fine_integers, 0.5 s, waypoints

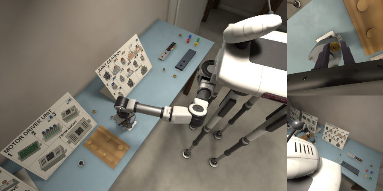R 628 412 968, -1 1 -100, 53 85 1, 29. Base. Camera 371 776 1968, 19 -49 -85, -94 -35 -1
62771,41207,96803,-8700,-30089,-184,2918,0,0,0

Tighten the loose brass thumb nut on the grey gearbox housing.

62793,41138,96840,-6712,-30586,-174,1518,-5,16,1
